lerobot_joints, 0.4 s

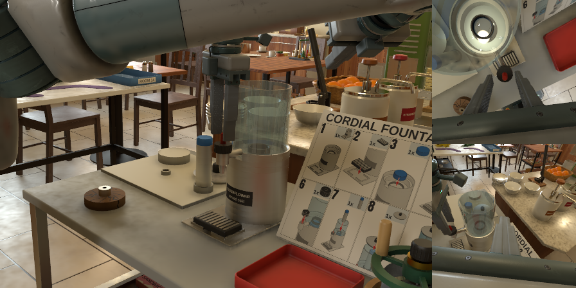R joints -57 115 56 103 140 -31 -46, 683 -279 1184, 50 71 -50, 82 -57 0, 0. L joints 92 4 -86 89 -89 94 -115, 565 -102 1025, 0 0 -100, -35 -94 0, 49. Torso joints 732. Base. Camera -161 -775 1290, 69 66 -28, 70 -72 3
{"right_j1.pos": -56.7, "right_j2.pos": 114.9, "right_j3.pos": 56.0, "right_j4.pos": 103.0, "right_j5.pos": 140.4, "right_j6.pos": -31.4, "right_j7.pos": -45.5, "right_grip.pos": 0, "left_j1.pos": 91.7, "left_j2.pos": 3.5, "left_j3.pos": -86.2, "left_j4.pos": 88.6, "left_j5.pos": -88.5, "left_j6.pos": 93.6, "left_j7.pos": -115.1, "left_grip.pos": 38, "t1.pos": 732.2, "forward.pos": 0.0, "left.pos": 0.0, "turn_left.pos": 0.0}

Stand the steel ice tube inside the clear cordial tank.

{"right_j1.pos": -56.7, "right_j2.pos": 115.0, "right_j3.pos": 56.0, "right_j4.pos": 103.0, "right_j5.pos": 140.4, "right_j6.pos": -31.4, "right_j7.pos": -45.5, "right_grip.pos": 0, "left_j1.pos": 93.3, "left_j2.pos": 12.6, "left_j3.pos": -84.6, "left_j4.pos": 93.7, "left_j5.pos": -86.4, "left_j6.pos": 95.8, "left_j7.pos": -116.9, "left_grip.pos": 38, "t1.pos": 732.1, "forward.pos": 0.0, "left.pos": 0.1, "turn_left.pos": 0.0}
